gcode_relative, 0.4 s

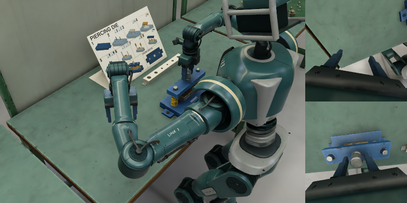R 339 -62 977, 1 0 -100, 10 -100 0, 48. L 330 361 1036, 0 1 -100, -64 -76 -1, 80. Base. Camera -256 884 1834, 47 -56 -68, -76 -65 0

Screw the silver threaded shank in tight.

T1 G91 G1 X0.2 Y0.3 Z-0.3 A-0.2 B0.3 C20.2 S23.4
